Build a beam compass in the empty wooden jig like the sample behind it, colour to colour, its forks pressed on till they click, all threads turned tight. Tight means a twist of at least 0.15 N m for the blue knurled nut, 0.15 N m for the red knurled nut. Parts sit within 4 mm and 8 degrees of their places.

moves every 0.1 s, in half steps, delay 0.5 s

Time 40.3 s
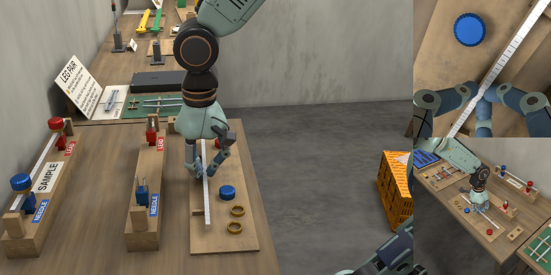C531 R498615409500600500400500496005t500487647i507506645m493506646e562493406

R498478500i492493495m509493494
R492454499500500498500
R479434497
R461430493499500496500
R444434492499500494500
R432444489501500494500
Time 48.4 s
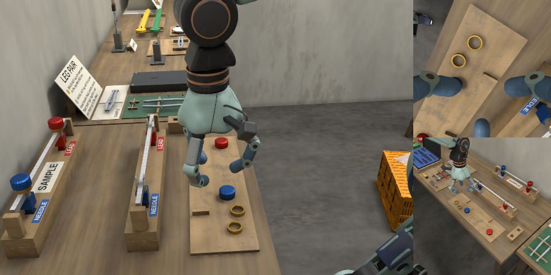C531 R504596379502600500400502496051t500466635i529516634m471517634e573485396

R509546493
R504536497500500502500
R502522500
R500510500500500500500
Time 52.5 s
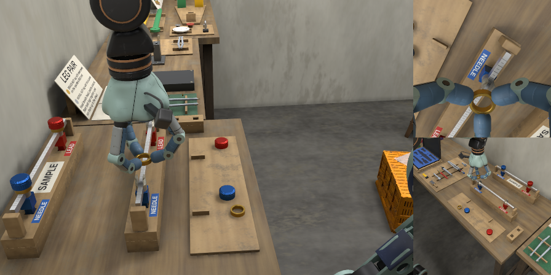C531 R476590379501600500400501495022t500482632i516510631m484510631e557501395

hold
R502512500
R502522500500500498500
R500522500
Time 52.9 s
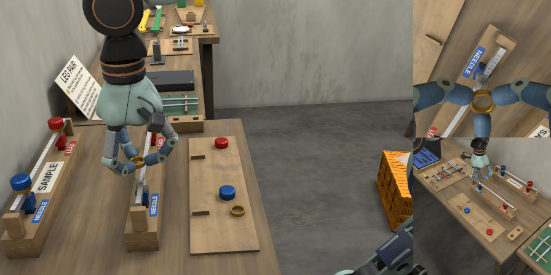C531 R474591380500600500400500495022t500482632i516510631m484510631e555503394

R500518500
R500516500
R500514500
R500512500
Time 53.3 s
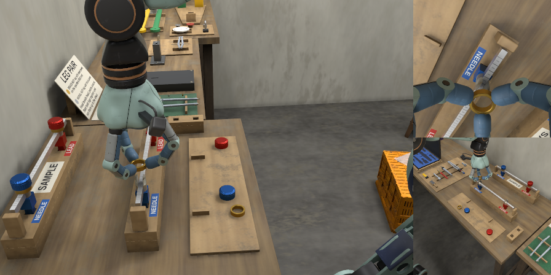C531 R474593380500600500400500495022t500482632i516510631m484510631e555503394

R500512500
R500512500
R500510500t500502499i498499499m502499499
Rt500501500i499500500m501500500
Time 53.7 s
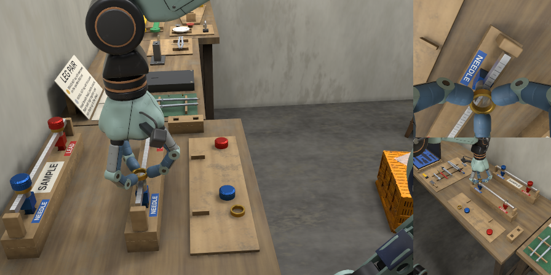C531 R474597380501600500400501495022t500482632i516510631m484510631e554505394

Rt500499500i501500500m499501500
Rt500497500i503501500m497501500
Rt500495500i505502500m496502500
Ri504502500m496502500
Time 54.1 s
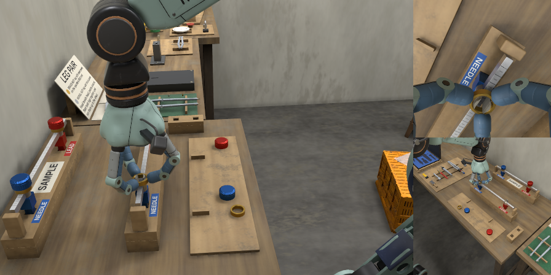C531 R474600380501600500400501495022t500482632i516510631m484510631e553506394

Rt500496500
hold
Ri501501501m499500501
Rt500499501m499500501
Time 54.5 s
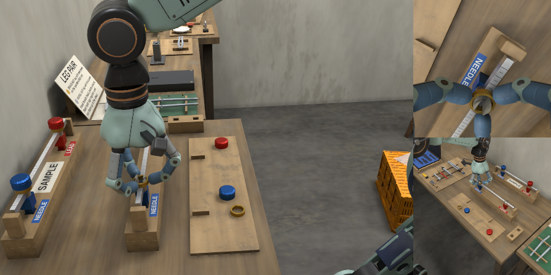C531 R474600380501600500400501495026t500479632i518511631m482511632e553506394

hold
hold
R500488500
R502478500
R514482502500494500500
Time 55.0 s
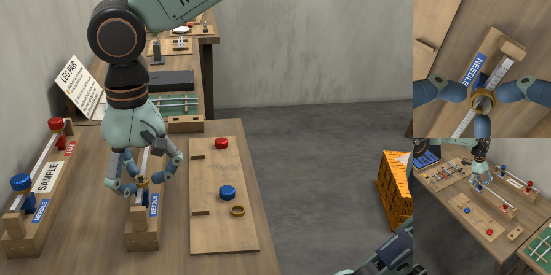C531 R474600380501600500400501495035t500474632i522513632m478513633e553506394

R529492504500486500500
R553502507500476500500
R580512511500468500500
R601518512500466500500
R611526515500466500500
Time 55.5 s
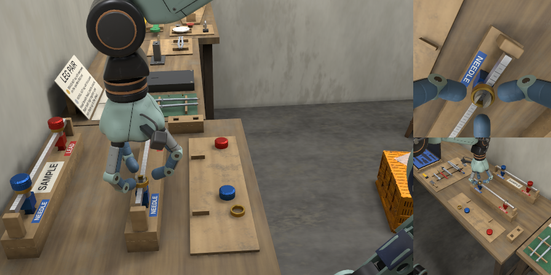C531 R475597380501600500400501494036t500474633i522513632m478513633e554505394

R609536513500464500500
R592542511500466498500
R566548509500472498500
R537548505500482498500
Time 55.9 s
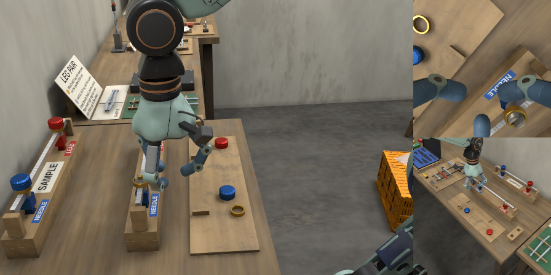C531 R489599381500600500403500475036t500474633i522513632m478513633e561495395

R516536502
R506524501500498500500
hold
R500502500
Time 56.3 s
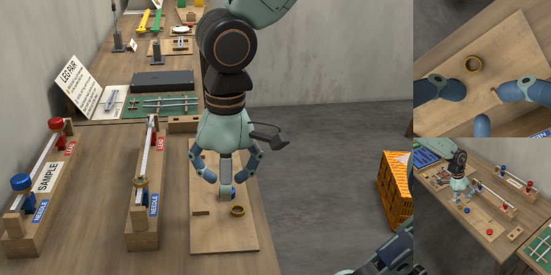C531 R510607384500600500413500451036t500474633i522513632m478513633e572485396

hold
hold
R500514500
R500526500
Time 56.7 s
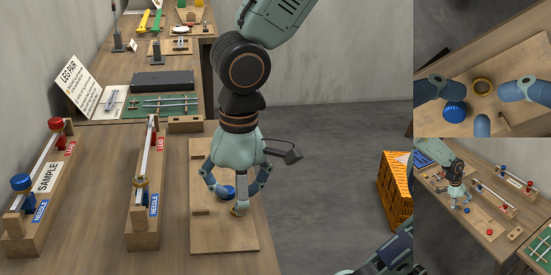C531 R514614384500600500416500446036t500474633i522513632m478513633e570487396

R498530500
R500526500t500501500i499499500m501500500
R500518500t500503499i497498499m503498499
R500512500t500504500i497498500m503498500
R500506500t500502499i498499499m503498499
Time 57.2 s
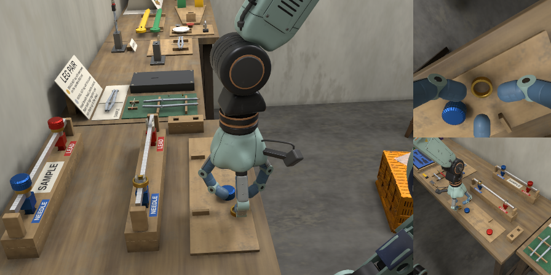C531 R514616384500600500416500446036t500474633i522513632m478513633e569487396

Rt500503499i496498498m504498498
hold
hold
Rt500502500i498499500m502499500
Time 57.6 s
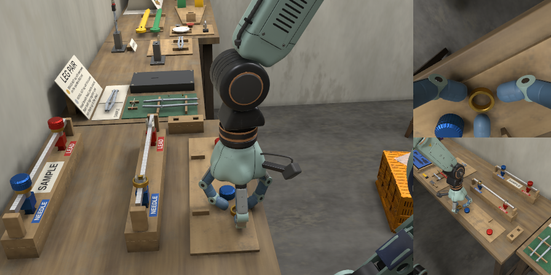C531 R514621384500600500416500446033t500475633i521512632m479512633e566490395

hold
Ri498499500
Rt500502500m503499499
Ri497498499
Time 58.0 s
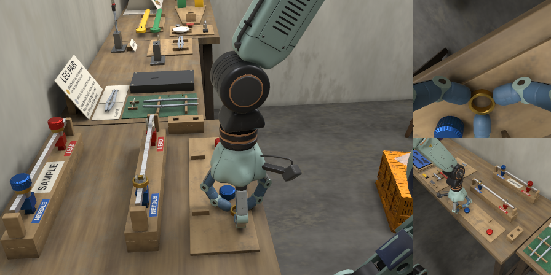C531 R514622384500600500416500446025t500479631i517510630m483510631e566491395

R500498500m503498499
R500490500
R500484500
R500484500
R495476505500502500500
R486454512500506500500
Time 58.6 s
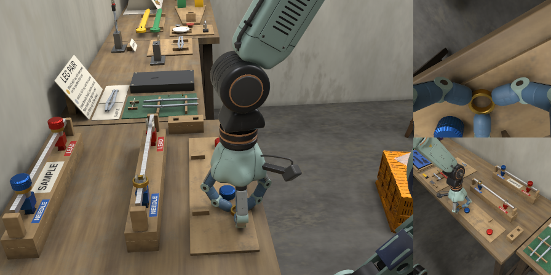C531 R514622384500600500416500446023t500480631i517510631m484510631e566491395

R474440528500512500500
R456438546500520500500
R440442563502522498500
R428446575502524498500
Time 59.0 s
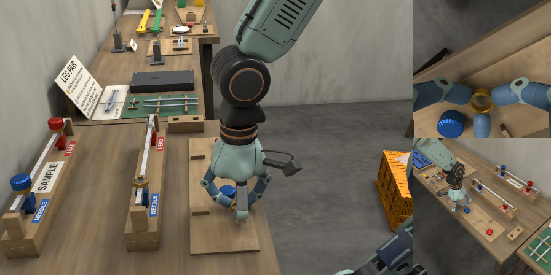C531 R514619384500600500416500446023t500480632i516510631m484509631e568489395

R422452579500524500500
R422456581500524502500
R422462581502524502500
R420466582502524500500
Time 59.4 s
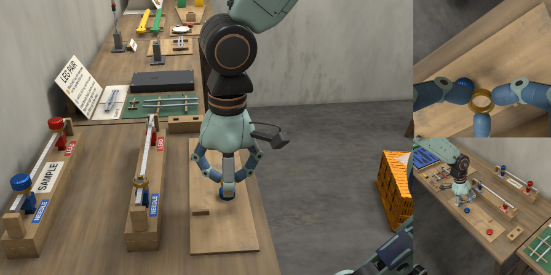C531 R508607390500600500411499454023t500480632i516509631m484509631e571485399

R426474577500522500500
R435482568500522502500
R451490551502520502500
R468498533502514502500
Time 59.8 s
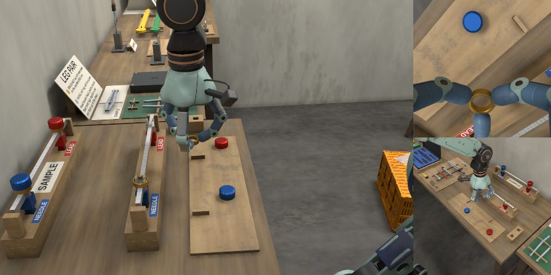C531 R492596407500600500405500470023t500480632i516509631m484509631e566489406

R482506519500508502500
R493512507
R498512500
R500506498
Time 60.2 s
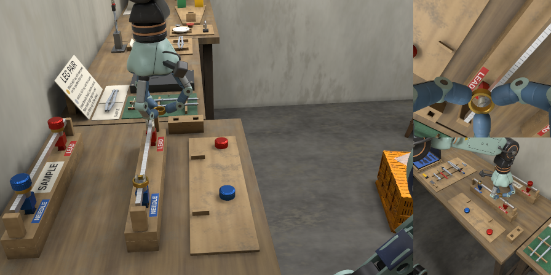C531 R476590425501600500401501488023t500480632i516509631m484509631e557499414

hold
hold
R500512500499500496500
R500524500499500494500
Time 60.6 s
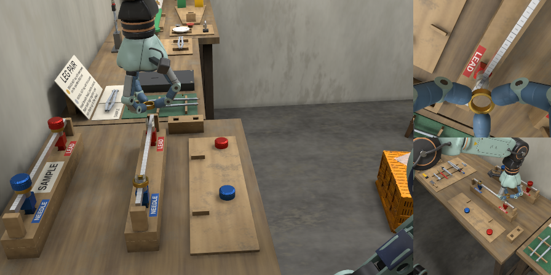C531 R472591430500600500400500495023t500480632i516509631m484509631e554504416

R498524500
R500518500
R500516500
R500516500
